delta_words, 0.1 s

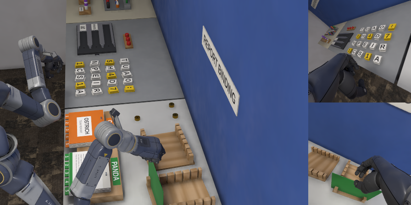R -17 1065 1182, 7 94 32, 98 -13 16, 11, tips 15 34 124, 24 60 125, 7 60 125, -10 40 66, -22 39 59. L -453 1137 1808, 0 100 0, -45 0 -89, 17, tips 17 -24 106, 17 -70 107, 6 -44 74, -10 -40 66, -22 -40 59. Base. Camera 2135, 0 58 81, 100 0 0

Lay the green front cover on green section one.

R right 14 down 12 near 9 ccw 4 tipleft 6 close 1t500500500i500500500m500500500l500500500 L right 0t500500500i500500500m500500499r500500500l500500500 B500500500
